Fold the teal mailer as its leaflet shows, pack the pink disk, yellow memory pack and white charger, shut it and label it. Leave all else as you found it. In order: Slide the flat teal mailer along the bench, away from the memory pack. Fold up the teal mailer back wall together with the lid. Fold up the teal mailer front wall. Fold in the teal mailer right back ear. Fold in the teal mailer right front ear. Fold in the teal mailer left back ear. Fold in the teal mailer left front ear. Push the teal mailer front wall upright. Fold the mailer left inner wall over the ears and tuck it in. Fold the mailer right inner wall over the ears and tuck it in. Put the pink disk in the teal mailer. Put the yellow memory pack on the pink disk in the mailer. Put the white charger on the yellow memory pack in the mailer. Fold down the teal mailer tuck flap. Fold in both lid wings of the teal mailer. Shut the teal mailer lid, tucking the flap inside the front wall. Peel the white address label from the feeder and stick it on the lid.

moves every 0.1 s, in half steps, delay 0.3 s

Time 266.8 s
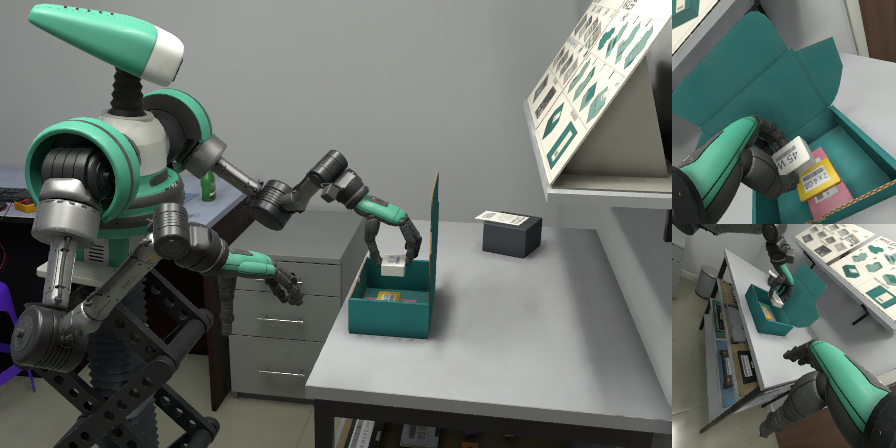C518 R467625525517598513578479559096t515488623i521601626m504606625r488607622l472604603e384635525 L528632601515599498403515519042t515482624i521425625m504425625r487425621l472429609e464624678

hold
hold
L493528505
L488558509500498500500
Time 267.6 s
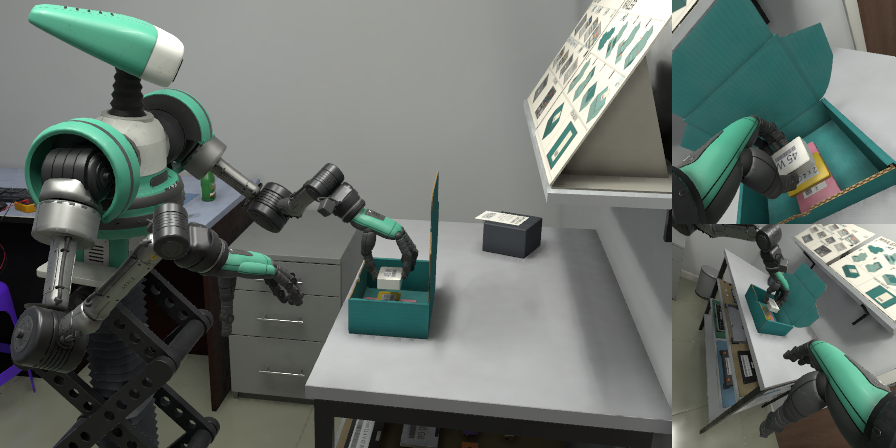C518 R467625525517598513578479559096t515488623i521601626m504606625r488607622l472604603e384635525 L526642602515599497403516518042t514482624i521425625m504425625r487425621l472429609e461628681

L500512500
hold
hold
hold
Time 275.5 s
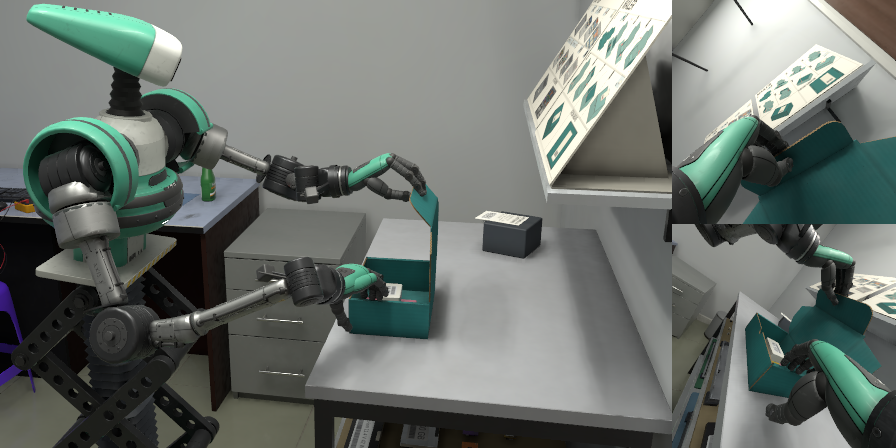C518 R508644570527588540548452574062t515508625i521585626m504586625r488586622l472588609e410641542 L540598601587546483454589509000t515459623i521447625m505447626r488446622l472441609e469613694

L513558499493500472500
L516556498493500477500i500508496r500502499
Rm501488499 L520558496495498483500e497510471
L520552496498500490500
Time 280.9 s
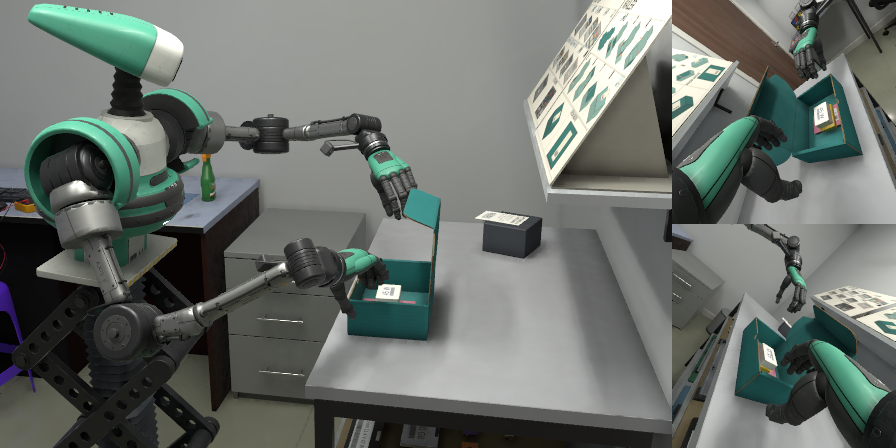C518 R510635568537587533533455583060t515508625i521585626m504581625r488586622l472588609e413638538 L532619642534592482487523596063t515492624i521415625m504414626r488414622l472412609e456595732

R513478495470476456500 L496514500502538456500
R514478497472476455500 L497514499502538456500
R514480497472476457500 L500512500502538456500e492518501
R517482495473478459500 L506512498501536459500e497518497
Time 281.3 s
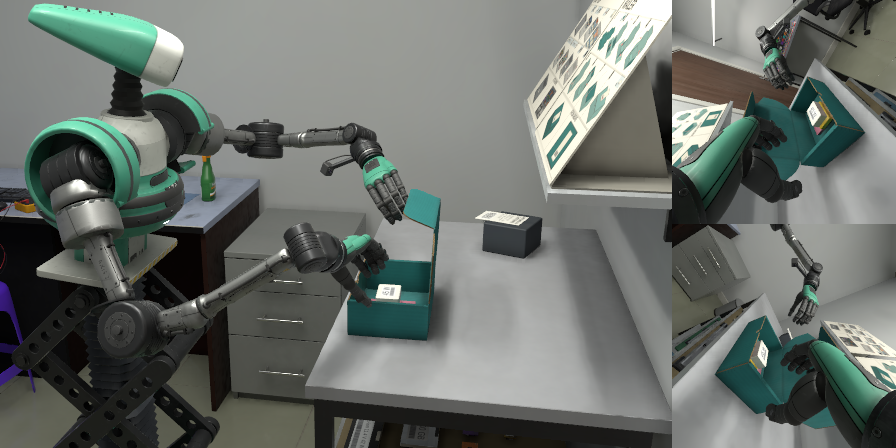C518 R514630567560577523504469595062t515508625i521585626m504585625r488586622l472588609e415637537 L532621641555578471523520595063t515492624i521415625m504414626r488414622l472412609e453599735

R534486493478482466500 L523512493502530467500
R553490492484486476500 L542510488501522476500
R572498491493492488500 L565506481501510487500
R579502493 L577506476500502496500
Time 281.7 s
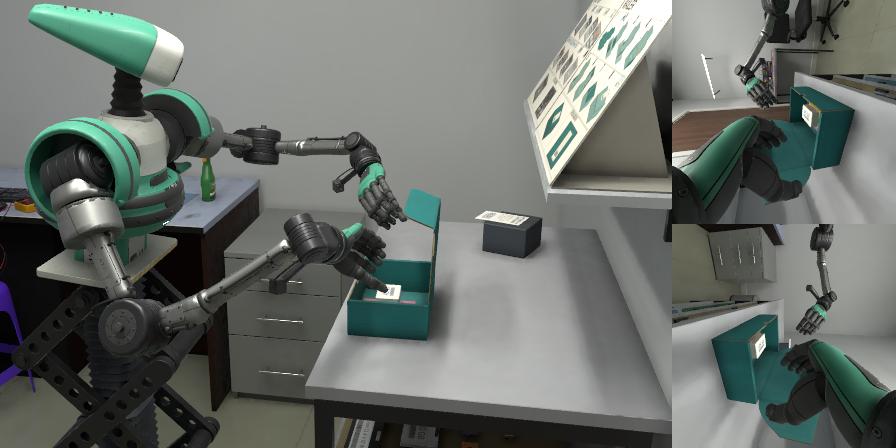C518 R518625566578559521480491598062t515508625i521585626m504585625r488586622l472588609e417635536 L533623640566559455552507585063t515492624i521415625m504414626r488414622l472412609e453603733

R550502495 L552502484
R516500498
hold
hold
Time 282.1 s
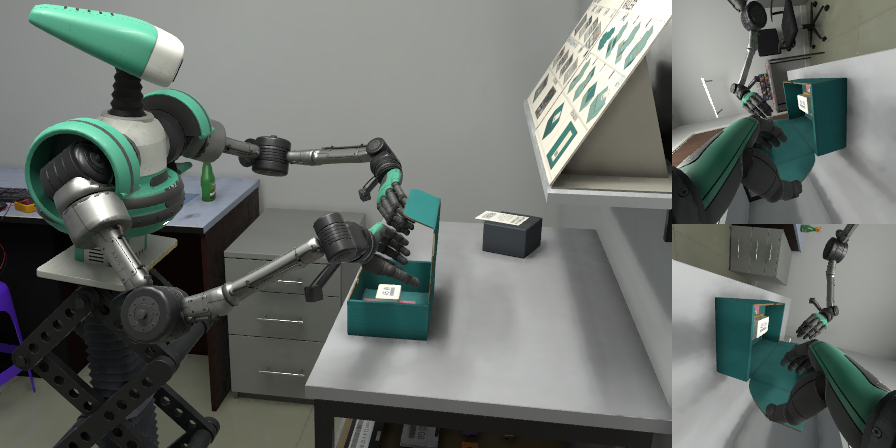C518 R533624564581554523475497597062t515508625i521585626m504585625r488586622l472588609e428628538 L547624636567554450558503581063t515492624i521415625m504414626r488414622l472412609e461606722

hold
hold
R502502499 L502502499
R502502499 L501502502
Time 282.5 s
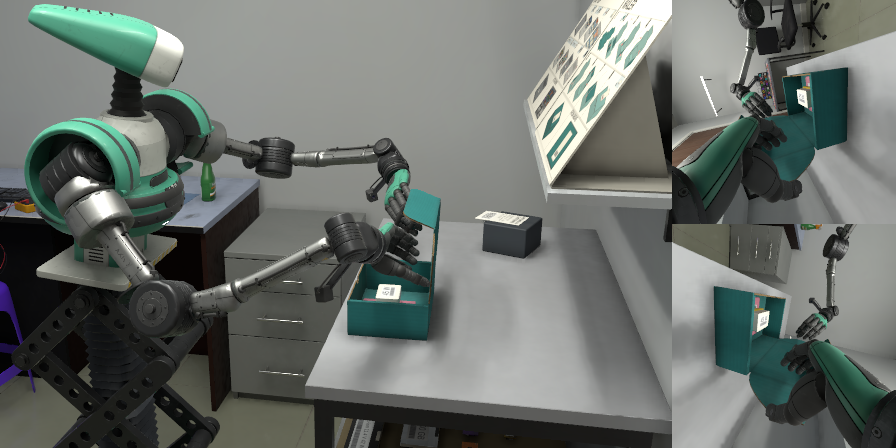C518 R533624564581554522475498597062t515508625i521585626m504585625r488586622l472588609e428628538 L547624636568554450558502581063t515492624i521415625m504414626r488414622l472412609e461606722

hold
hold
hold
R514500497 L511498489
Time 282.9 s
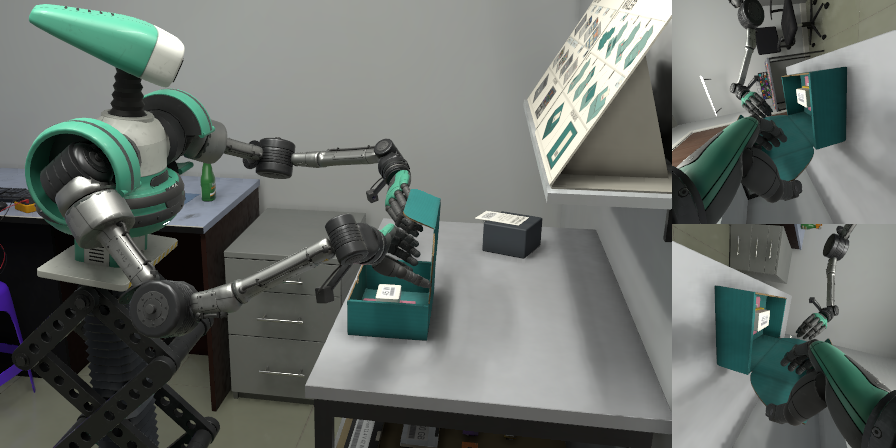C518 R534625564581554522475497597062t515508625i521585626m504585625r488586622l472588609e428628538 L547625636568554450558502581063t515492624i521415625m504414626r488414622l472412609e461606722

R526500494499500503500 L522498479501500502500
R528500500 L522500474
R521502509501502502500 L518502474
R508500516500512500500t499500500 L504498477500492500500e506492493
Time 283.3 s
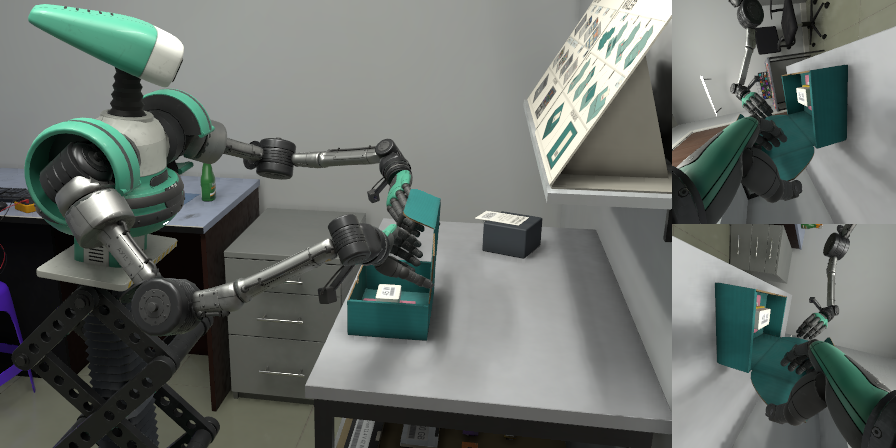C518 R537625563581555522475498597062t516508625i521585626m504585625r488586622l472588609e431626539 L550624634567555450558503581063t515492624i521415625m504414626r488414622l472412609e463606719

R498498518498522501500 L493498481500484500500
R491498516498528501500 L483498485502476499500
R489498515497532499500t500503500 L480500488503468501500t500497500
R488498518497534499500t500505500i500499500m500499500r500495500l500496500 L480498487502466499500t500495501
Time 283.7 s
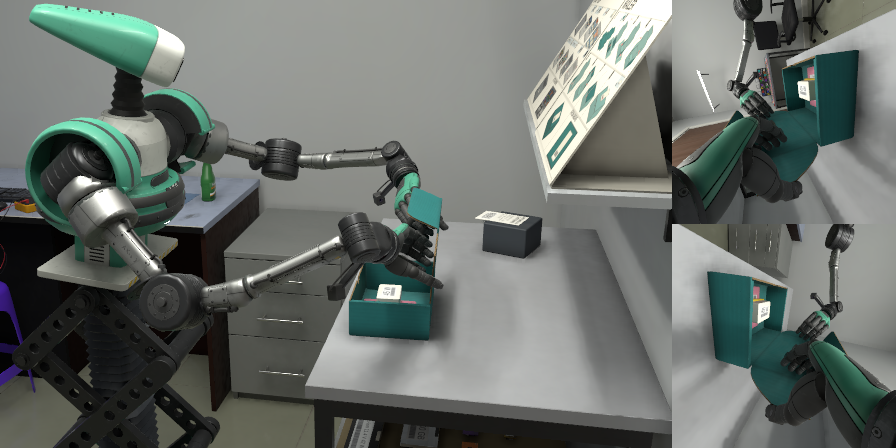C518 R540625566582556515483498599064t515506624i521585626m504585625r488586622l472588609e431627540 L552624629570555455553502585065t515495624i521415625m504414626r488414622l472412609e464605717

R487498520498534501500t500510500i500496500m500498500r500494500l500494500 L479498485502466499500t500493501
R485498523498530501500t500516500i500494500m500496500 L476498482500468500500
R482498526499526498500 L472496479500474500500i500502500m500501499r500505500l500504500
R479498530500512500500t499502500i500504500m500502500r500505500l501503500 L470496478500486500500t501485500i500506500m500503499r500506500l500506500e501494504
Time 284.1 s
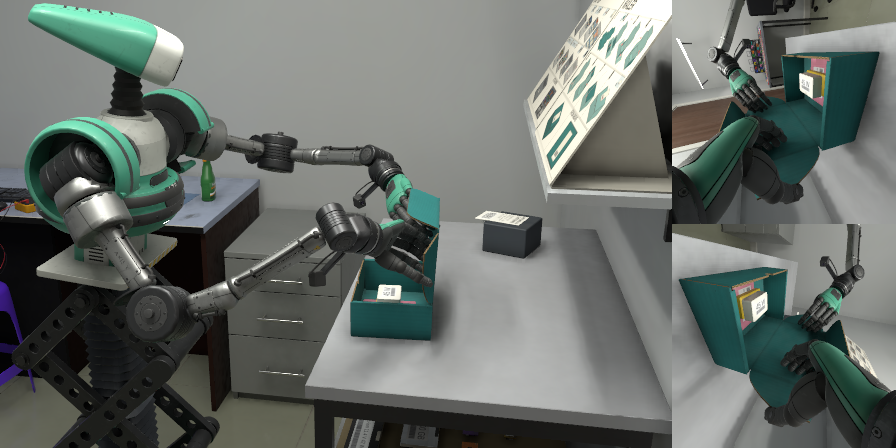C518 R537625568583556493508500600064t515505624i521584626m504584625r488582622l472584609e424633541 L549625628579556475531500595068t514497624i521415625m504414626r488414622l472412609e462602723

R479498528500494500500 L469496480500500500500t501478499i500510500m500505499
R481498523500480500500t499494500e496502501 L470498484498516501500t501479498i500509499m500505499
R480498521502470499500t500498500l500502500 L471498488498528501500t500505500i500494500m500497501r500495500l500496500
R482498520503466501500 L475496491498534501500t499513500
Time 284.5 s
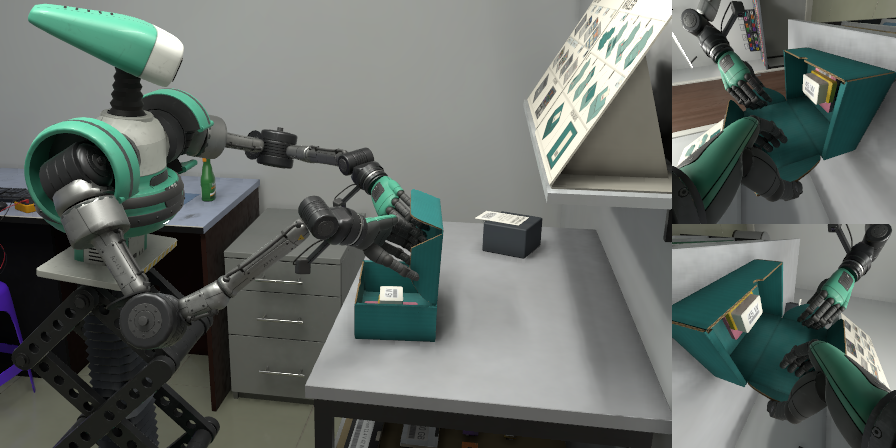C518 R534625572582556485518500598056t515511625i521582626m504583625r488583622l473584609e422636543 L544624625582556484519500598058t515491625i521418625m504416625r488418622l473417609e462600723

R485498517503466501500l499502500 L479498491497534499500t499516500
R487498516502466499500t500504500 L484498491497534499500t499508499l500497500
R489500515502466499500t499505500l500501500 L485498489498534501500l500498500
R491498514503466501500 L487498488498536501500t499499500
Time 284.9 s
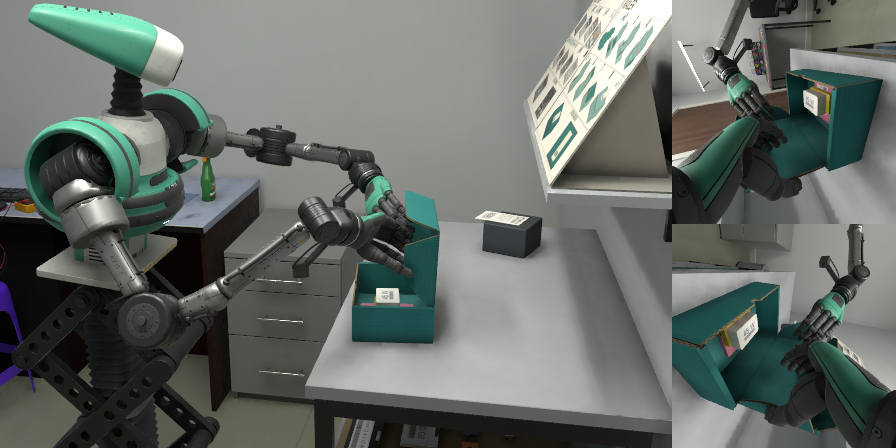C518 R530624578583556504496499600066t515504624i521586626m504585625r488586622l473587609e421636542 L538624622576556467539501592062t516492624i521416626m504415626r488415622l472414609e461599725

R493498516503466501500t499506500 L489500487498536501500t499497501
R496498517502466499500t499506500 L490500485498536501500t499495501
R498500516502468499500t499507500 L492500484498532501500t499493501
R500500511502480499500 L496500489500520500500t499491500
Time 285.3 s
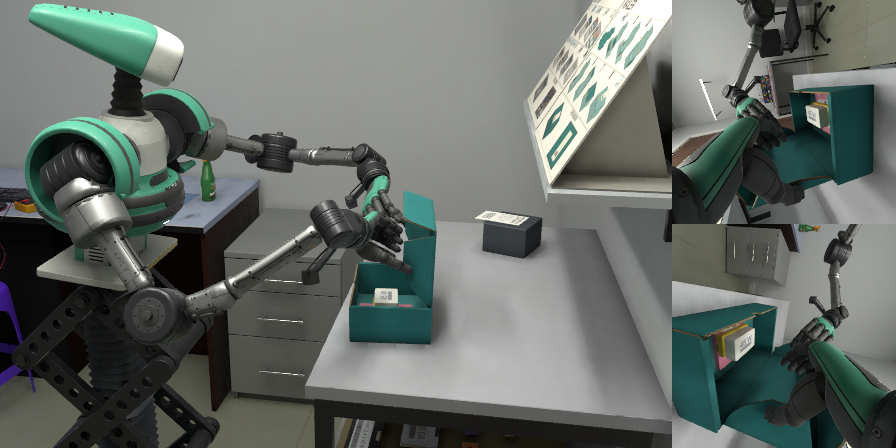C518 R527624582579555528468497595065t515505624i521586626m504585625r488586622l473588609e426632541 L534623618563555445564503577070t515500624i521414625m504414626r488414622l473412609e463604721

Rt499502500 Lt499491500
Rt500498500 Lt499493500
L498498501500500500500
Rt501497500
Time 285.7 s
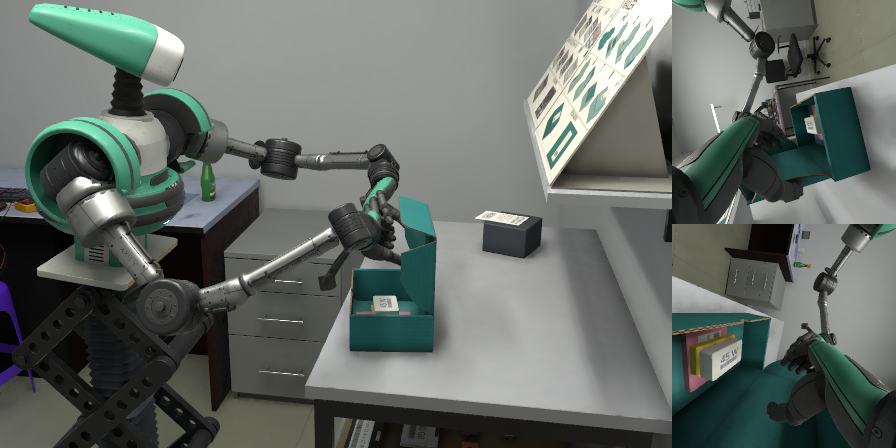C518 R527624585574554541454496589059t514511624i521586626m504585625r488586622l473588609e430629542 L532624616554554436575504566063t515493624i521414625m504414626r488414622l473412609e465606716

hold
hold
R497498499 L497498499
hold
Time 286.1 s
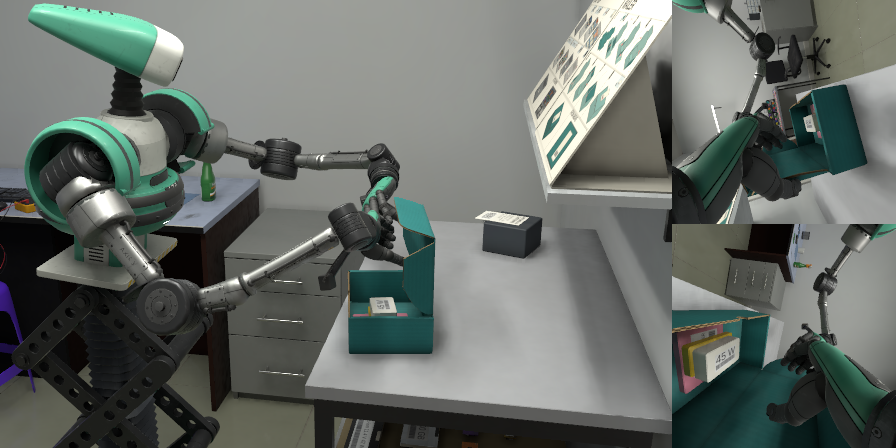C518 R527624585574554540454496589062t515508624i521586626m504585625r488586622l473588609e430629542 L532623616554554436575504566061t514490625i521414625m504414626r488414622l473412609e465606716

R498498501 Lt500499500
hold
Lt501500500
Lt501500499
Lt501501499
hold
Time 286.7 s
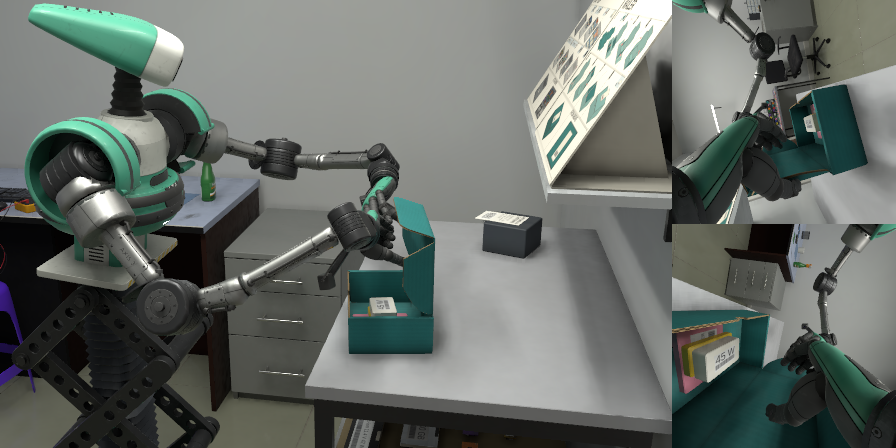C518 R526624585574554540454496589062t515508624i521586626m504585625r488586622l473588609e430629542 L532623616554554436575504566061t515491624i521414625m504414626r488414622l473412609e465606716

hold
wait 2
Lt500500501
hold
hold
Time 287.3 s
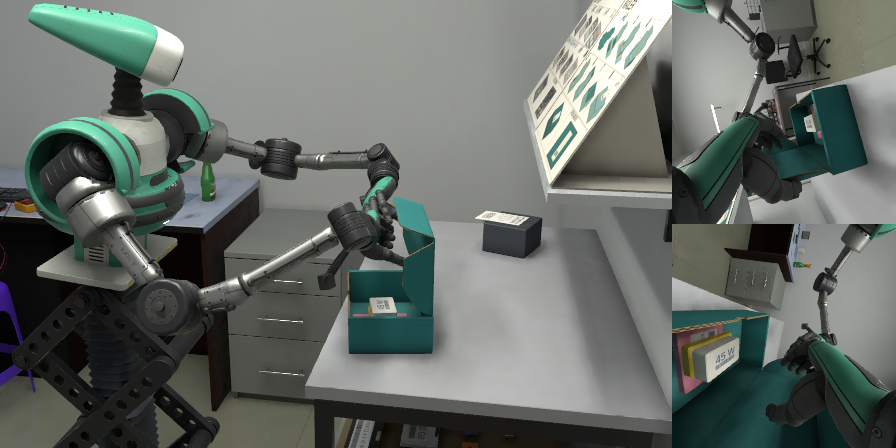C518 R526624585574554540454496589062t515508624i521586626m504585625r488586622l473588609e430629542 L532623616554554436575504566062t515492624i521414625m504414626r488414622l473412609e465606716

R475498486t500499500i500501500m500502500r500501500l500501500 L479498513500498500500t500501501i500499500m500499500r500499500l500499500
R451498474t500493500i500506500m500507500r500507500l500504499 L461500522500494500500t500507500i500494500m500493500r500493500l500495498e475492546
R442500467500502500500t500492500i500508500m500508500r500508500l500505498 L459502516501478497500t500509500i500493500m500492500r500492500l500494498
R449500464499506498500l500505498 L467502502500462496500t501508500
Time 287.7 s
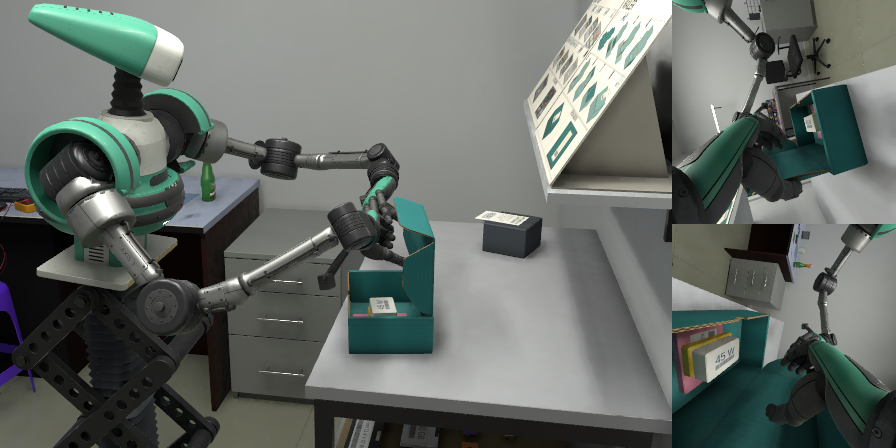C518 R525624584574554540454496589062t515508624i521586626m504585625r488586622l473588609e428630541 L531623616554555436575504566064t515493625i521414626m504414626r488414622l472411609e464606718

R469502454499516496500 L472502494500458496500t501505500
R489506444498526494500l500501500 L477502492500460496500t500499500
R498508441499530492500 L481502490499462496500
R503506443499530492500l500501500 L482502492499464496500
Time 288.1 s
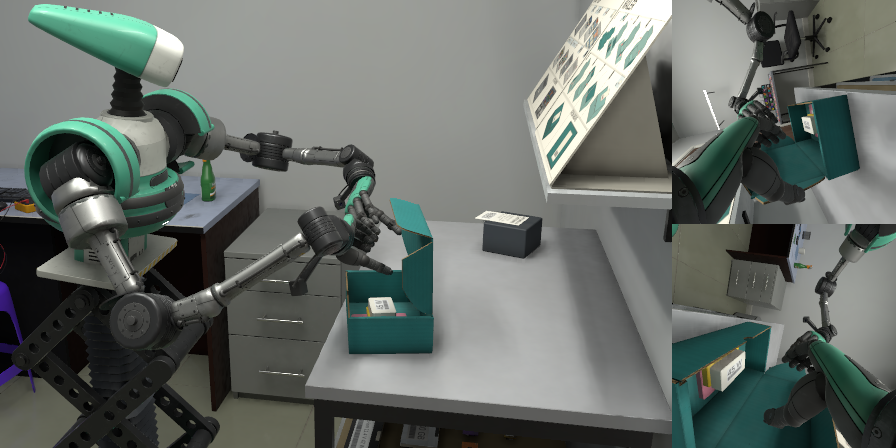C518 R515624577576553537458497591077t515501624i521593626m504593625r488593622l472594607e420633537 L525624619567554448560502580080t515502625i521408626m504407626r488406622l473406608e459603726

R504504445498530494500l500501500 L482502492499466496500
R507500446499530496500 L484500493499464496500e493554481
R512490444506530504500 L490492497494460502500e492564475
R519478443514528514500 L497482508490456508500
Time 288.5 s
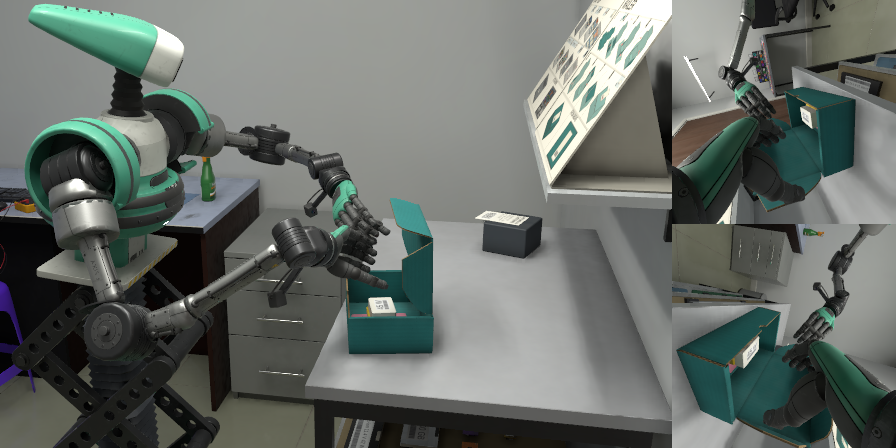C518 R515625562585549516481500598078t515500624i521594626m504593625r488594622l472595607e409637533 L521625618581551472533500594078t515500625i521407626m504406626r488406622l472406607e457601730

R519460450522526524500 L504466520482460520500
R514448458530526531500 L508454531475468529500
R511444461533526534500e545466489 L511446539471472535500
R514446464534524536500 L515444539470474538500
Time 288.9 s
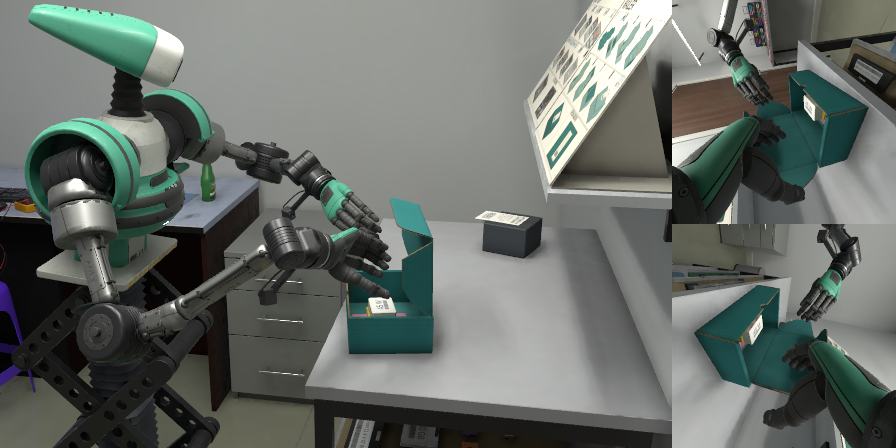C518 R519621550582557503503490599078t515500624i521594626m504593625r488594622l472595607e410635531 L520621620583556493503509600078t515500625i521407626m504406626r488406622l472406607e456611726

R521452470534524536500 L522450534468476538500
R529462476534524536500 L532460526468476538500
R542474486535524534500 L542470514468476538500
R552484497535524534500 L553480503467476537500
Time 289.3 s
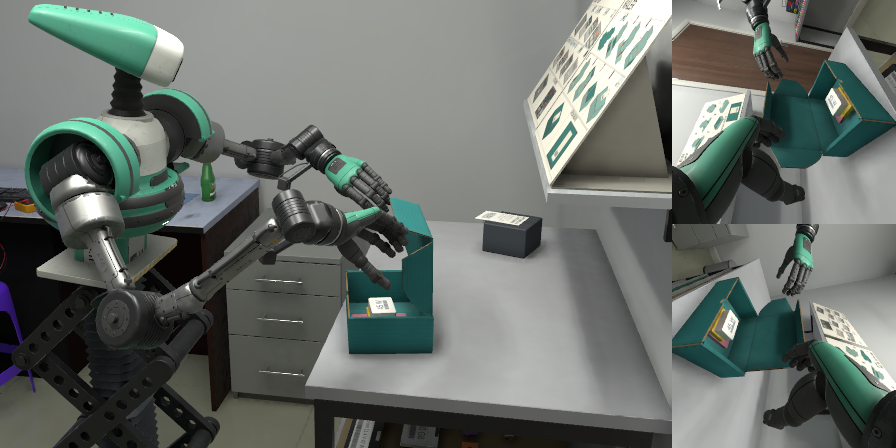C518 R521610542565576506527470592078t515500624i521594626m504593625r488594622l472595607e420626528 L522610628566574492478529593078t515500625i521407626m504406626r488406622l472406607e455608728

R558492505533524534500 L561490496467474537500
R559496509533524534500 L564496492467476537500
R554502517529520530500 L556500484472478533500
R545510527521516522500 L545506474477482524500
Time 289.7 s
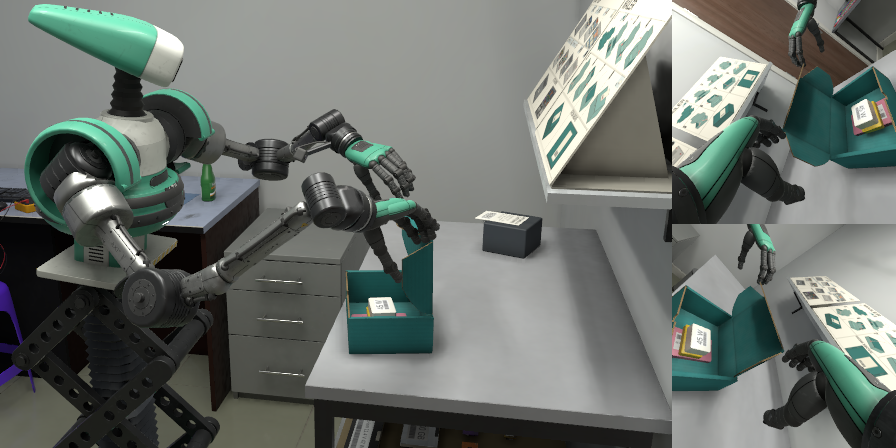C518 R531607541545588517551459575078t515500624i521594626m504593625r488594622l472595607e432617530 L532606629545587482452541578078t515500625i521407626m504406626r488406622l472406607e459609722

R529520542511510513500 L530518456486490514500
R516526552504506505500 L516526447493496505500
R506518536 L504518462
R501506514 L499506486t500499500
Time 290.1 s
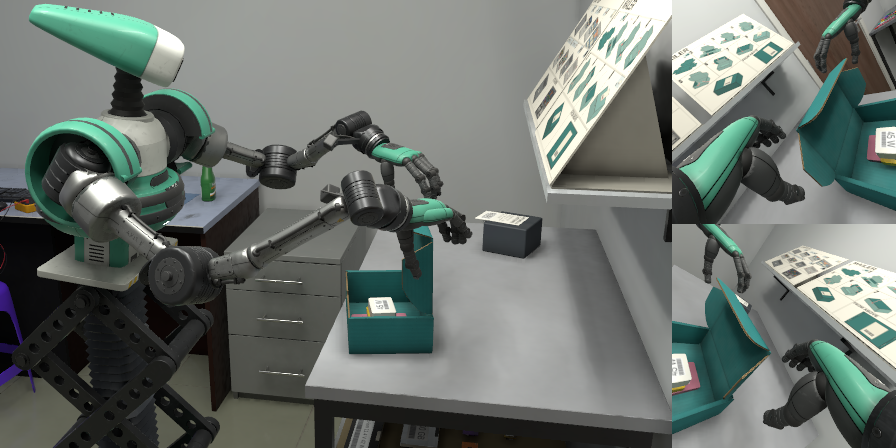C518 R540609547531591528567458561078t515500624i521594626m504593625r488594622l472595607e439612535 L541609622530591471435542563078t515500625i521407626m504406626r488406622l472405607e464611712

hold
Lt501498500
R498500501500498500500 L499500498
R495502515500494500500 L500502483
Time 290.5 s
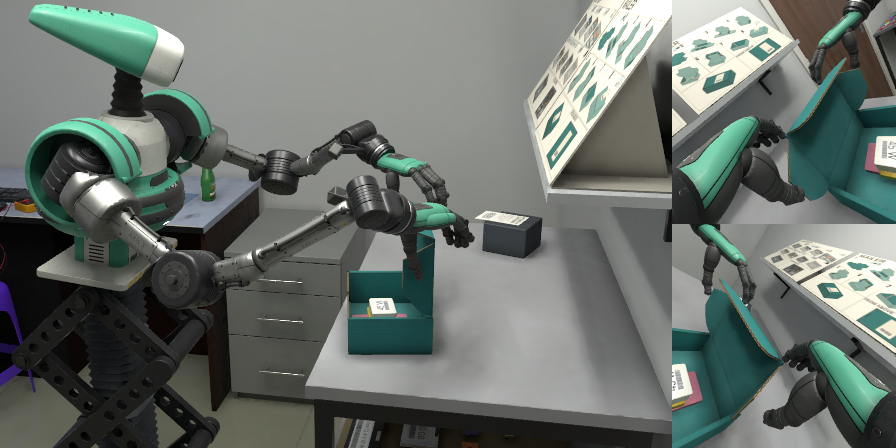C518 R541611552532591528568458560078t515500624i521594626m504593625r488594622l472595607e439614537 L542611617531591471434542562079t514501625i521407626m504406626r488406622l472406607e465612709

R490504530500488500500 L496504467
R487504537500486500500 L490502463500506500500
R486504536500486500500 L484502465500514500500
R489502539500490500500 L482502466500516500500
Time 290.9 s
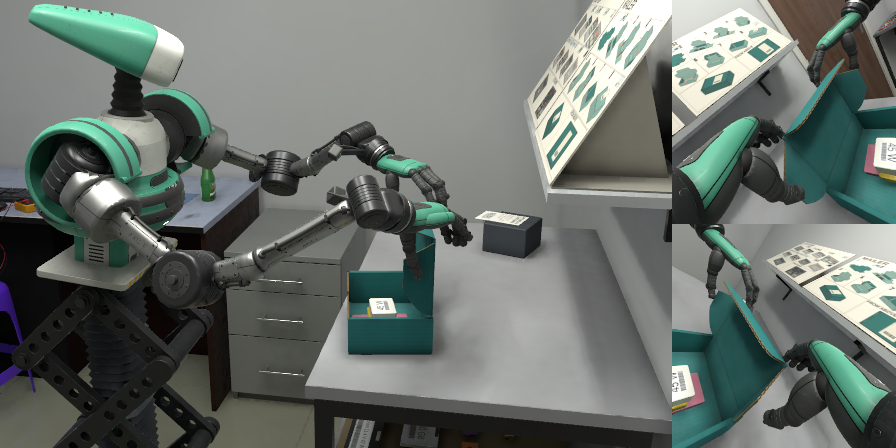C518 R540612555530591529565458563078t515500624i521594626m504593625r488594622l472595607e439615538 L542612614531591471434542562077t515499624i521407626m504406626r488406622l472405607e466613706

R492502540500494500500 L482502466500516500500
R491504536500494500500 L483504468500512500500
R486508531500492500500 L483508472500510500500t500501500i501500500
R478514520503488501500t501503501 L476514482500512500500
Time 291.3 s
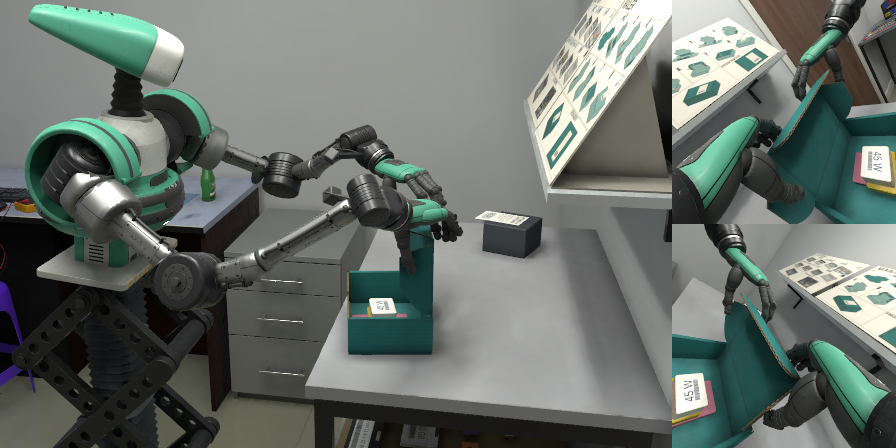C518 R538613563528591531560458568080t515499624i521594626m504593625r488594622l472595607e439617540 L538612606527591468441542569078t515499624i520407625m504406626r488406622l472406607e468613703

R470520512503484501500 L469520493500514500500i501500500
R470524505500484500500 L469524497500516500500
R472528505500486500500t501503500 L470528499500516500500
R475528501500488500500 L474530499500512500500i501501500
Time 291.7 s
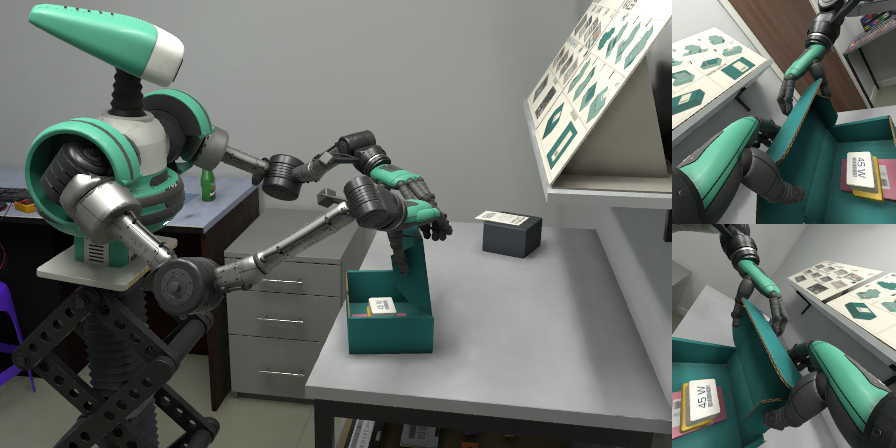C518 R533615568525591534554458573079t514499624i521594626m504593625r488594622l472595607e438620541 L533615602524591465448542574079t515500624i521406625m504406626r488406622l472406607e467614702

R477532501500490500500t501502500 L475532497500510500500t500499500
R479534502500492500500 L478534498500508500500i501503501
R481536501500494500500 L480538499502508499500
R484536502500494500500i500499500 L483540500503506501500i501505501
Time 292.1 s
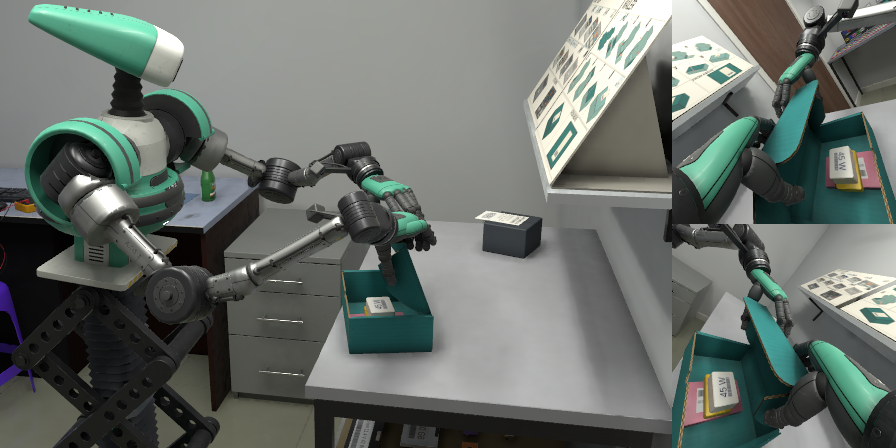C518 R527622569522591536547458578077t515501624i521594626m504593625r488594622l472595607e434624540 L528621601521590463455543578080t515500624i521404625m504406626r488406622l472406607e464617705

R486536503t501501500 L485538500501504502500e491506510
R492526501 L491528499i502507501
Ri501496500 Li502509501
hold
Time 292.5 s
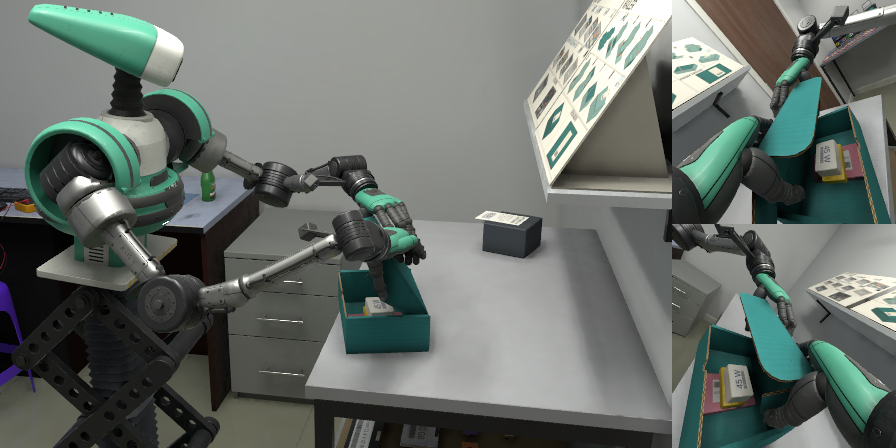C518 R524629569521590537544457579079t515501624i520596625m504593625r488594622l472595607e430628540 L524628601520590461458543580080t515499624i520402625m504406626r488406622l472405607e462620707

Ri501494501 Li502511502
R500502500t501500500i501493501 L500508500i502512502
R500488500499498503500i502492501 L497496503505498502500i502513502
R500474500i502492501 L492482507505494502500i503514502
R501464502498498501500i501494501 L493470509503492501500i502513501
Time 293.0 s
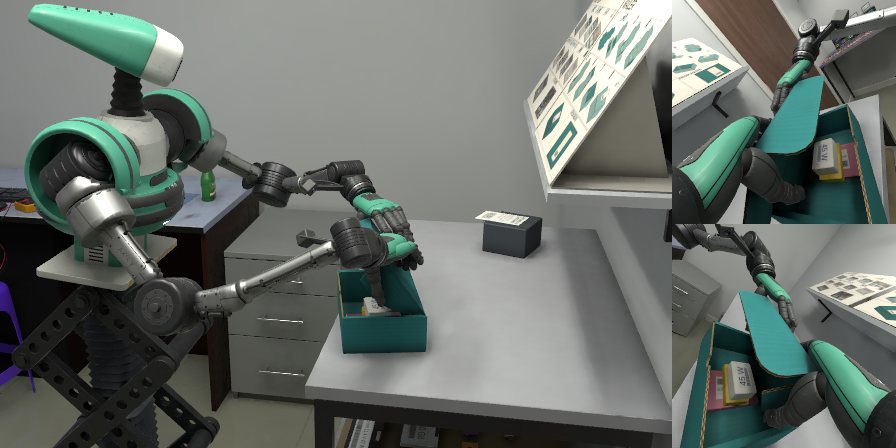C518 R523630569521590537544457579079t515501624i520597624m504593625r488594622l472595607e430628540 L524629601520590461458544579080t515499624i520402624m504406626r488406622l472405607e461620708

R499462503t499501501i500499501 L494466511503492501500t499500500i501511501
R505464502499502498500i499503500 L499464509502492499500
R513468499500506500500i499504500 L509466505502490499500i500503500
R519470499500510500500i499504499 L519468503500488500500i499494500
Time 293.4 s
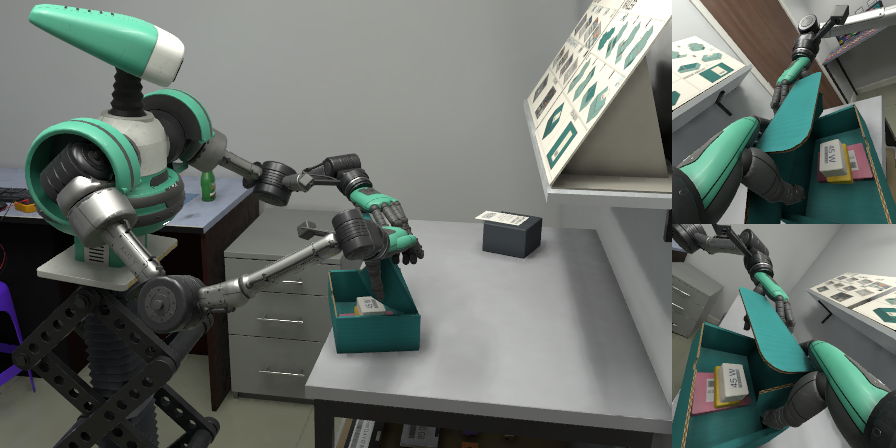C518 R523625569520591537543458580076t516500624i522589626m504593625r488594622l472595607e432625540 L522624603521590463454543578076t515500624i522411626m504406626r488406622l472405607e461619709

R523472499502512499500t500503500i499500500m500499500r500496500l500498501 L524472501500488500500i499491499
R525474499502512499500t500509501i500495500m500497500r500494500l500495502 L527474502500488500500t501500500i499492499
R523478499500512500500t501517501i500491501m501495500l500495502 L527476502500486500500
R515486500t501517501 L515484500i499498500
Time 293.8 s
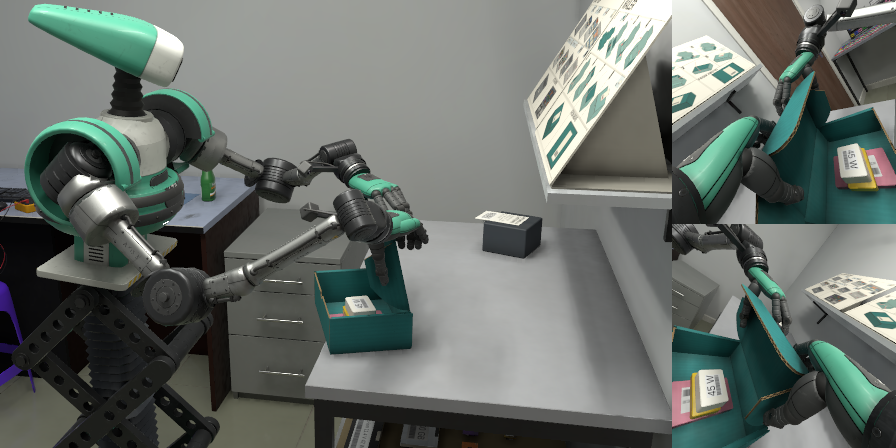C518 R526619569521591536546458578079t515499625i521593626m504593625r488594622l472595607e434623540 L524618604524590465449543575074t514500624i522415626m504406626r488406622l472405607e463617708

R505494502500504500500t501497499i500505500m500503500r500505500l500504498
Rt502490498i500508499 L500500500
Rt503487498
Rt503492499
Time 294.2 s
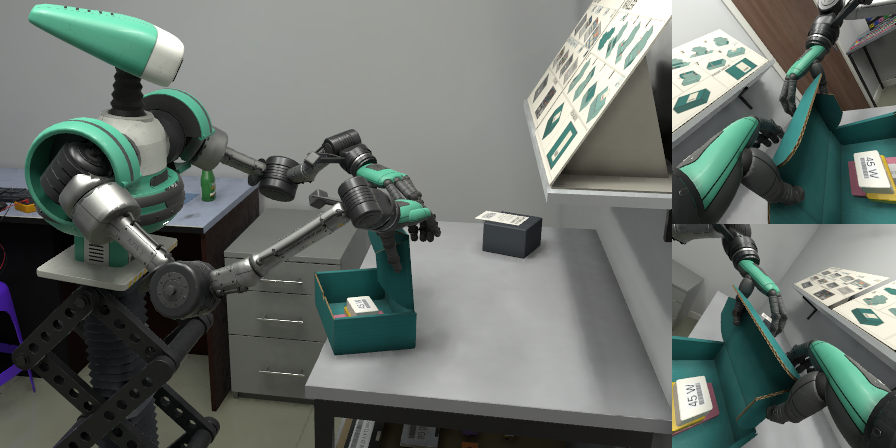C518 R531615569524591535552458574063t513509626i521585626m504589625r488588622l472590609e437620540 L529614605527590467443543570079t515501624i521407625m504406626r488406622l472405607e465615705

Lt500499500
hold
Rt501501500
R501500497i500498500m500498500r500498500l500497501 Lt499499500
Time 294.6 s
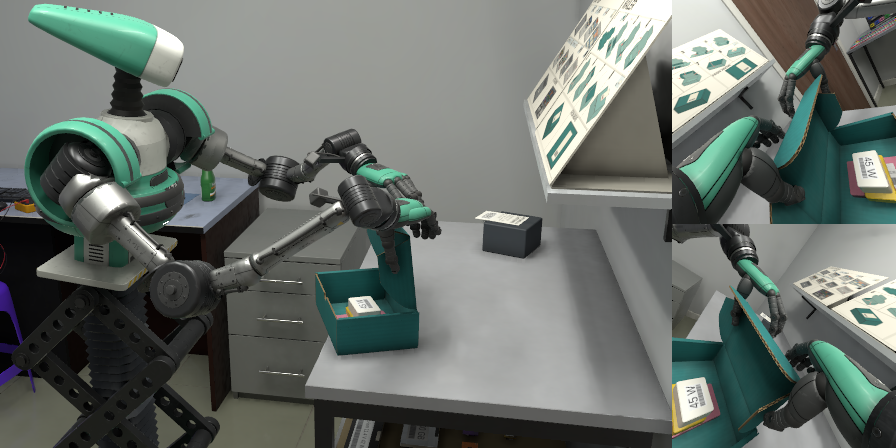C518 R531614569524591534553458574082t515497624i521593625m504593625r488593622l473592608e437620540 L529614605527590467443543570079t515500624i521407626m504406626r488406622l472405607e465615705

R504500483t500503501i500492500m500492500r500493500l500494501
R508500467i500488500m500488500r500488500l499495501
R511500457t499506501i500499500m501500500r500495500l499501500 Lt499499500
R512498454t500518500i500496500m500500499r500497500l499502499
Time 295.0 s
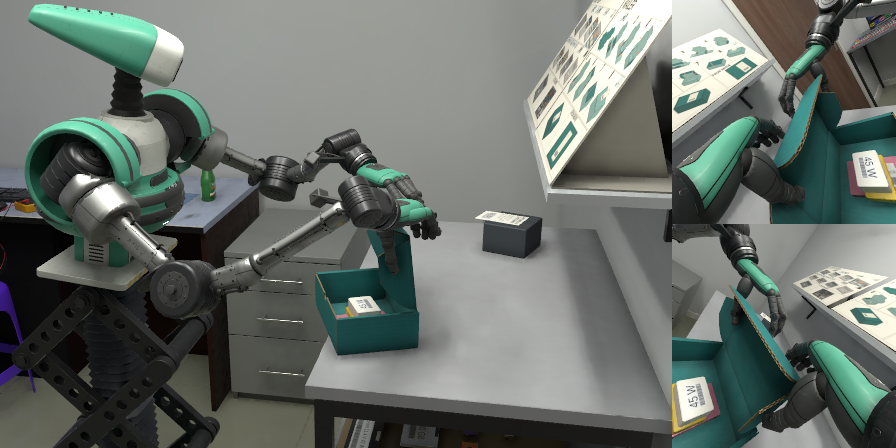C518 R531614568524591534553458574079t516497624i521591625m504591625r488591622l473587610e437620540 L529614605527590467443543570079t516500624i521407626m504406626r488406622l472405607e465615705

R510490444t500501500m500498500r500499500l499505498
R505482436t500502500i500495500r500496500l500500499
R496476429497498499500t500502499i500496500m500495500l500497499
R485478429495494498500m500497500l500496500 Lt499498501
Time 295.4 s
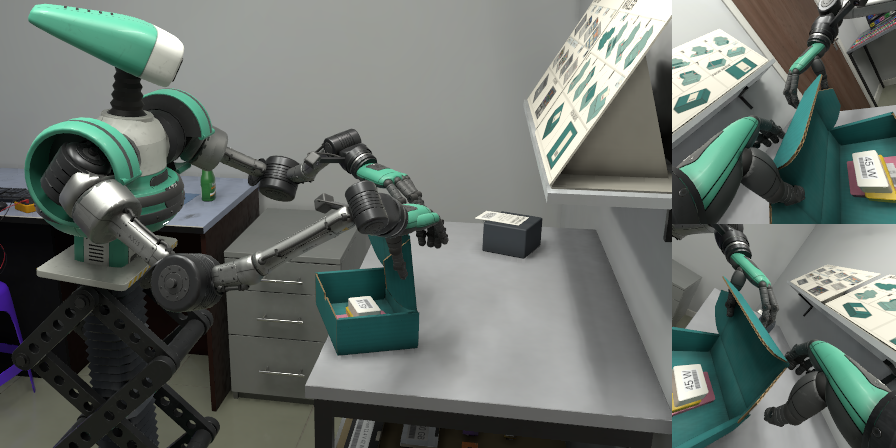C518 R534614557524591535553458574061t515509625i521584625m504586625r488584622l473586610e439615537 L529614605527590467443543570078t515500624i521407626m504406626r488406622l472405607e465615705

R455498445487482494500t500505500i500496500m500497500
R423522468480470493500t501518499i500489499m500493499
R405536483476464492500t500502500i501500500m500499500 Lt499499500
R401540489473462491500t499500500i500503500m500501500
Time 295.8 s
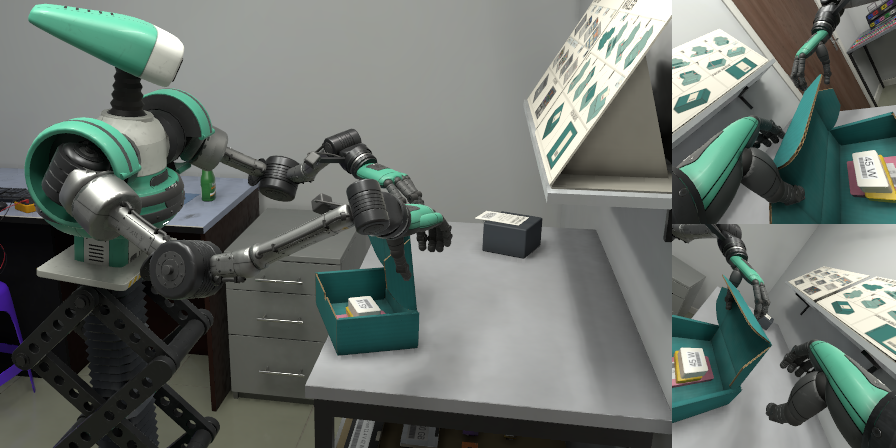C518 R531610544524591533549459577056t515510624i521580625m504581625r488581622l472583609e440609533 L529614605527590467443543570078t515499625i521407626m504406626r488406622l472405607e465615705

R416544505473460491500t499494500e444526468
R439548526473460491500i500503500e453512469 Lt499500500
R468554549473460491500e474504482 Lt499500500
R487558565474460493500 Lt499500499
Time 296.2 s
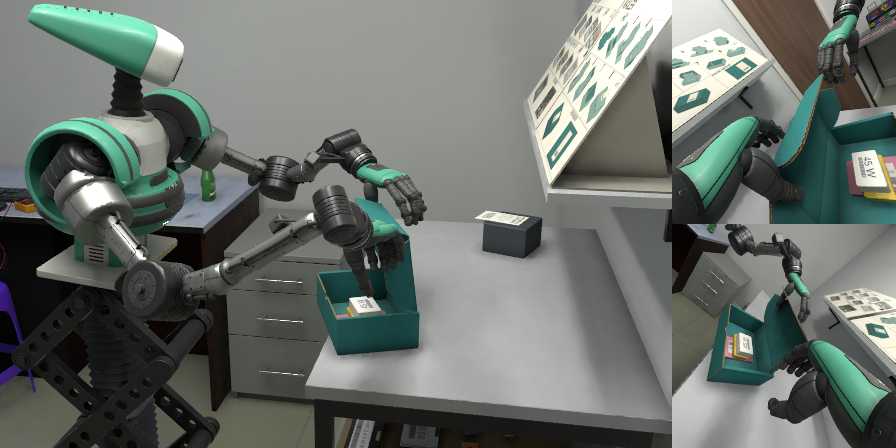C518 R510619540524595520520475595050t515514624i521579625m504580625r488581622l472583609e427617525 L529614605527590467443543570077t515499625i521407626m504406626r488406622l472405607e465615705

R497558570476462492500 Lt500500499
R501556562478466494500
R505552539486480497500 Lt500501500
R508548514
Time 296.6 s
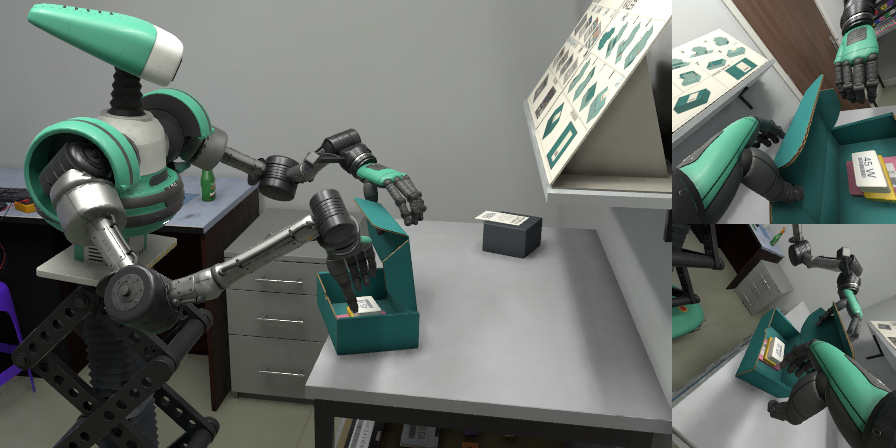C518 R505629550525596510494492599052t515513624i521580625m504580625r488581622l472583609e424618524 L529614605527590467443543570077t515499624i521407626m504406626r488406622l472405607e465615705

R510548503
R509546501
R505530502
hold
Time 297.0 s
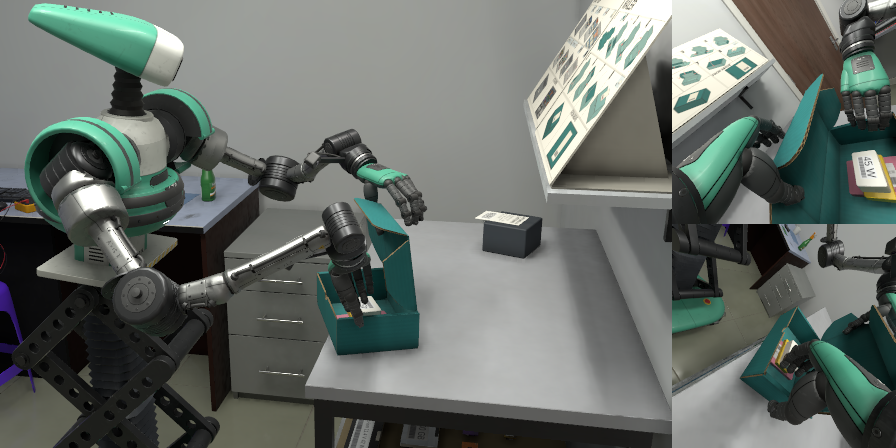C518 R507641557527596505482500598052t515513624i521580625m504580625r488581622l472583609e425621527 L529614605527590467443543570078t515500624i521407626m504406626r488406622l472405607e465615705

R500500500
hold
Rt500503500i500498500m500498500r500498500l500498500
R500498500t500505500i500495500m500495500r500495500l500495500
Rt500505500
